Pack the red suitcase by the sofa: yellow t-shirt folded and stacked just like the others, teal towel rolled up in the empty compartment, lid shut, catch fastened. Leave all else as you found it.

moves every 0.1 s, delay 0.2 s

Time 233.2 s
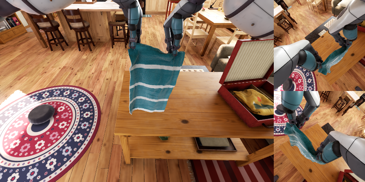C545 R542553368510595470471531590000t522549654i531563655m507562654e637541312 L503547368503595468476469408000t521448653i530434656m507441652e391521321 E500545

hold
hold
hold
hold
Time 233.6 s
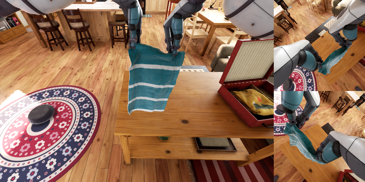C545 R542553368510595470471531590000t522549654i531563655m507562654e637541312 L503547368503595468476469408000t521448653i530434656m507441652e391521321 E500545

hold
hold
hold
hold
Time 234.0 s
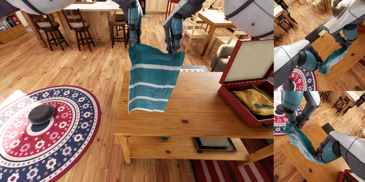C545 R542553368510595470471531590000t522549654i531563655m507562654e637541312 L503547368503595468476469408000t521448653i530434656m507441652e391521321 E500545

hold
hold
hold
hold
hold
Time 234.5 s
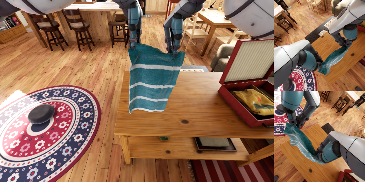C545 R542553368510595470471531590000t522549654i531563655m507562654e637541312 L503547368503595468476469408000t521448653i530434656m507441652e391521321 E500545

hold
hold
hold
R500502496 L500501496499500501500
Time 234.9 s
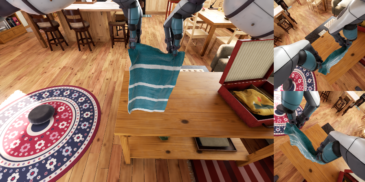C545 R542553368510595470471531590000t522549654i531563655m507562654e637541312 L503547368503595468476469408000t521448653i530434656m507441652e391521321 E500545

R500504491499501500500 L500503491
R500507484 L500505484499500501500
R500509480498501500500 L499507480499499501500e494499496
R500512476498501499500 L499510477498499501500e492499495
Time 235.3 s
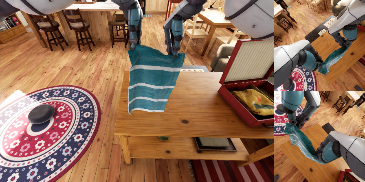C545 R542555364509595470471532590000t522549654i531563655m507562654e638542310 L503548365502594467477468408000t521448653i530434656m507441652e390521321 E500545

R500514475497502499500 L499513476497499501500
R499518477497502499500 L499517478496499501500
R500521481497502499500 L499519482497498502500
R500526489 L499524490
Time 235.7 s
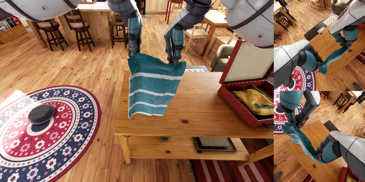C545 R542560355510594467473535590000t522549654i532563655m507562654e641544308 L503553355502593464479465409000t521448653i530434656m507441652e387522320 E500545

R500528497499501500500 L500527499499499501500
R500529505500501500500 L500529506
R501529509e503510496 L500528511500499500500
R501528511501501500500 L499528514
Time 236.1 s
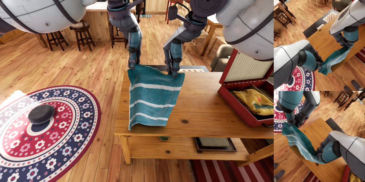C545 R542571353510593465475536590000t522549654i532563655m507562654e643550306 L502563354501593463481464409000t521448653i530434656m507441652e387527320 E500545

R501526512501502500500 L499526515501499500500e501510501
R500525513502502500500 L500525515501499501500
R500525513 L500525516
R501526513 L500526517501499500500
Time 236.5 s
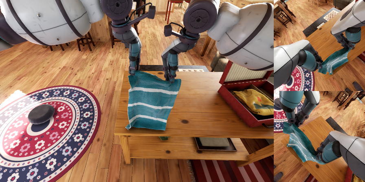C545 R542580357509593466476536590000t522549654i532563655m507562654e644553305 L502573358501593463482464409000t521448653i530434656m507441652e387531320 E500545

R501525514502501501500 L499526517
R500524514 L500524517502499500500
R500524514 L500525517
R501524514502501500500 L500524517e504509503
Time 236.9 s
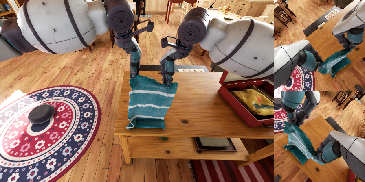C545 R542592363508594467477534591000t522549654i532563655m507562654e643559304 L502585366501593464483465408000t521448653i530434656m507441652e388537321 E500545

R501524515 L500525517
R500524515502501500500e498508500 L500525518501500501500
R500523516 L500523519
R501523517502501500500 L499523519
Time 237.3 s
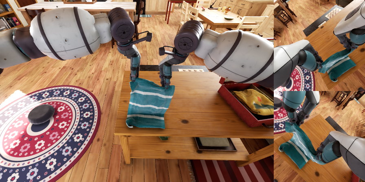C545 R542601369508595469478532592000t522549654i531563655m507562654e642562304 L502594373500594465483465408000t521448653i530434656m507441652e390541322 E500545

R501524517 L499524519
R500523518502501500500 L500523520
R500522518 L500522521501499501500
R501522518502500501500 L500523520
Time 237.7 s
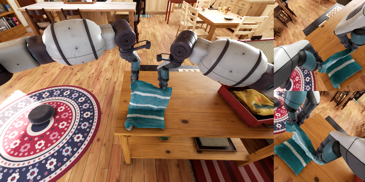C545 R542610376507595470479531593000t522549654i531563655m507562654e640566305 L502604381500594465483466408000t521448653i530434656m507441652e393546324 E500545

R501522518502500501500 L500523520e509508504
R501521519502501500500 L500522521e510506505
R500520519502501500500 L500521521
R500521519502501500500 L499522521500500501500
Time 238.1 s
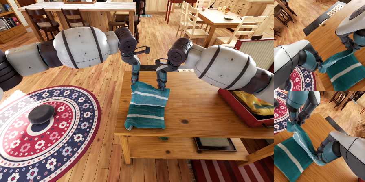C545 R542618382506596471479529593000t522549654i531563655m507562654e638570306 L502612388499594465484466407000t521448653i530434656m507441652e396549325 E500545

R500521518e494506503 L500522521
R501521519502501500500 L500522521
R502520519 L500522521
R500521518502501501500 L500523520
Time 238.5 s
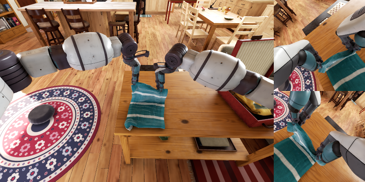C545 R542626390506596473480528594000t522549654i531563655m507562654e635573308 L502621396498594465484465408000t521448653i530434656m507441652e401553327 E500545

R500520518502501501500 L500523520
R501521519503501501500 L499522520501499500500
R501520519 L500522520
R500521518502501501500 L500522520e515508505
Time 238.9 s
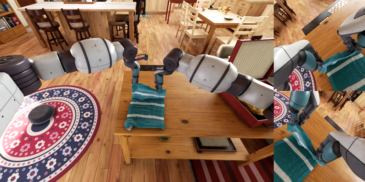C545 R542636399505597475481525595000t522549654i531563655m507562654e631577309 L502631405498594465485465408000t521448653i530434656m507441652e407559330 E500545

R500520518503501501500 L500522521
R501520519 L500522521
R501520519502501500500e491505505 L500523521501499500500
R500519519502502500500 L500522521
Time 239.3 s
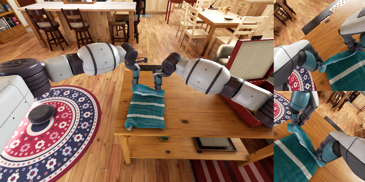C545 R542644406503597477481523596000t522549654i531563655m507562654e626581311 L502640414499594465485465407000t521448653i530434656m507441652e413562331 E500545

R501518519503502501500 L500522521
R500517519503501501500 L500521521
R501517519503501501500 L500522521
R501515519503501501500 L500521522
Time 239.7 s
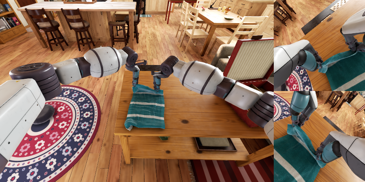C545 R542651414502598480483520596000t522549654i531563655m507562654e622583313 L502648422499594465486465407000t521448653i530434656m507441652e421567333 E500545

R501514519504500502500 L500520522e528506505
R501512517 L500518521
R501511514503500501500 L500514518501499501500
R500508510503501501500 L501511512
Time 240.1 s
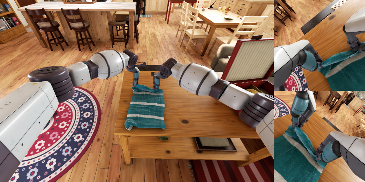C545 R542657422500599483483517597000t522549654i531563655m507562654e618586315 L502656431499594465486465407000t521448653i530434656m507441652e432570334 E500545

R500506506 L500507509
R500501504
R500500501
hold
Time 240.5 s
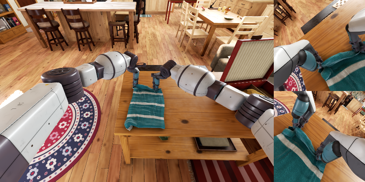C545 R542659425499599485483514598000t522549654i531563655m507562654e615587315 L502660435499594466487466407000t521448653i530434656m507441652e439572335 E500545

L500500500500500500500
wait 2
L500500501501500500500
L500500502503501500500
L500500504505501499500
